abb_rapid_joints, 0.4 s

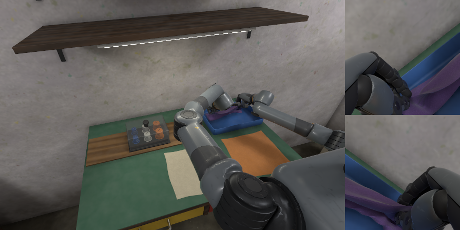R joints 38 39 -37 82 16 -48 46, 756 -226 54, 32 1 -95, 95 0 32, 0, tips 17 43 121, 24 57 124, 6 55 123, -14 43 57. L joints 82 25 -78 57 -134 53 -115, 738 -34 64, 21 -1 -98, -98 0 -21, 0, tips 16 -44 121, 24 -56 125, 6 -53 123, -14 -43 57. Torso joints 587. Base. Camera -55 386 715, 78 -18 -61, -25 -97 -4
T_ROB_R: MoveAbsJ [37.7,38.8,-36.6,82.4,16.5,-48.5,46.3], vmax, fine, tool0;
T_ROB_R: g_MoveTo 0.0;
T_ROB_R: Set_thumb [17.1,43.4,121.3];
T_ROB_R: Set_index [24.4,56.5,124.3];
T_ROB_R: Set_middle [5.6,54.5,122.6];
T_ROB_R: Set_ring [-13.5,42.6,56.6];
T_ROB_L: MoveAbsJ [82.4,25.3,-77.9,56.9,-134.4,52.8,-115.0], vmax, fine, tool0;
T_ROB_L: g_MoveTo 0.0;
T_ROB_L: Set_thumb [16.5,-44.1,121.0];
T_ROB_L: Set_index [24.3,-55.7,124.6];
T_ROB_L: Set_middle [5.6,-53.1,122.6];
T_ROB_L: Set_ring [-13.5,-42.5,56.5];
Set_torso [586.9];
Set_base [0.0,0.0,0.0];

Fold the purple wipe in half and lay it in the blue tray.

T_ROB_R: MoveAbsJ [32.1,39.5,-36.0,87.2,11.4,-47.7,49.0], vmax, fine, tool0;
T_ROB_R: Set_thumb [20.1,62.4,112.3];
T_ROB_R: Set_index [23.4,45.9,119.6];
T_ROB_R: Set_middle [5.6,46.9,118.8];
T_ROB_R: Set_ring [-13.4,42.6,56.5];
T_ROB_L: MoveAbsJ [80.0,27.6,-78.7,65.2,-139.1,55.6,-108.6], vmax, fine, tool0;
T_ROB_L: Set_thumb [20.0,-61.0,112.9];
T_ROB_L: Set_index [23.3,-42.4,118.9];
T_ROB_L: Set_middle [5.6,-45.1,118.2];
T_ROB_L: Set_ring [-13.4,-42.6,56.4];
